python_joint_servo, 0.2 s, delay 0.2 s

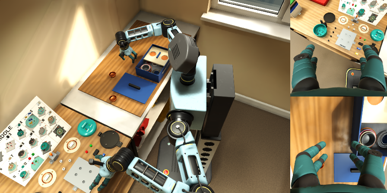R joints 66 72 -71 94 -106 95 40, 451 -444 129, -8 -19 -98, -95 32 2, 60, tips 18 -38 131, 19 38 131, -19 37 131, -19 -38 131. L joints 84 115 -67 136 -94 67 -60, 403 416 312, 61 5 -79, 9 -100 0, 112, tips 19 66 131, 19 -66 131, -19 -66 131, -19 66 131. Torso joints 718. Base. Camera 82 680 1316, 14 -56 -82, -99 -15 -7
right.servo_j([1.152, 1.250, -1.247, 1.644, -1.854, 1.654, 0.702])
right.gripper.move(0.060)
right.move_thumb(0.018, -0.038, 0.131)
right.move_index(0.019, 0.038, 0.131)
right.move_middle(-0.019, 0.037, 0.131)
right.move_ring(-0.019, -0.038, 0.131)
left.servo_j([1.463, 2.001, -1.171, 2.372, -1.640, 1.163, -1.040])
left.gripper.move(0.112)
left.move_thumb(0.019, 0.066, 0.131)
left.move_index(0.019, -0.066, 0.131)
left.move_middle(-0.019, -0.066, 0.131)
left.move_ring(-0.019, 0.066, 0.131)
torso.move(0.718)
base.move(0.000, 0.000, 0.000)

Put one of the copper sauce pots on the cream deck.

right.servo_j([1.259, 0.770, -1.308, 1.135, -2.039, 1.709, 0.641])
right.gripper.move(0.059)
right.move_thumb(0.018, -0.037, 0.131)
right.move_index(0.019, 0.039, 0.131)
right.move_middle(-0.019, 0.038, 0.131)
right.move_ring(-0.019, -0.039, 0.131)
left.servo_j([1.464, 2.004, -1.171, 2.373, -1.637, 1.161, -1.042])
